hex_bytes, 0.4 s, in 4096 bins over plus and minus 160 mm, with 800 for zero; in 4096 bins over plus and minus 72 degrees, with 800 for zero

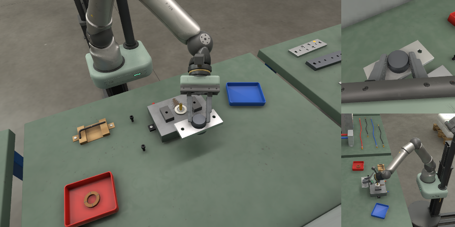R 64 468 363, -5 54 -84, -100 0 6, 40. Camera 1443, -3 77 63, 100 4 0

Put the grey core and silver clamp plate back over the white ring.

674A1C4B0800800800B99
